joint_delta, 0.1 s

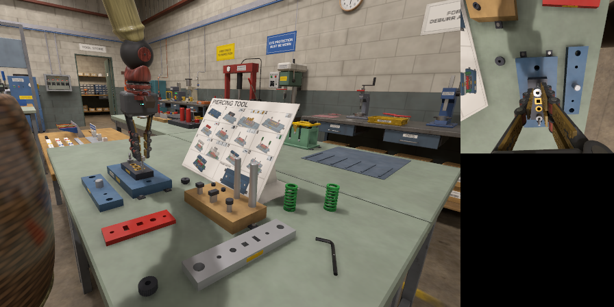R joints -7 8 57 94 16 20 -83, 480 80 989, 3 10 -99, -96 27 0, 17. Torso joints 427. Base. Camera 58 -518 1178, 81 53 -26, 55 -83 2

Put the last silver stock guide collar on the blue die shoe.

R499502502498503497498492 B500500500
